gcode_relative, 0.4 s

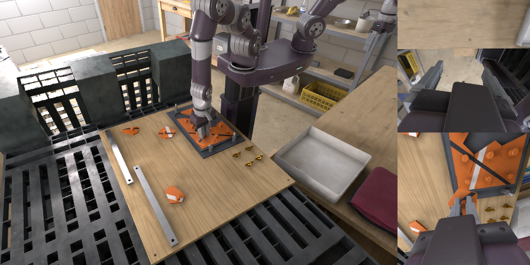R 170 -454 1012, -4 8 -100, -7 99 8, 15. L 219 507 1207, 0 0 -100, 0 -100 0, 94. Base. Camera 822 -844 1672, -66 37 -65, 50 87 -1

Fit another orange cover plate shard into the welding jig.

T1 G91 G1 X-74.9 Y69.8 Z-1.1 A1.1 B4.0 C-31.8 S0.2
T2 G91 G1 X-0.1 Y-0.3 Z0.2
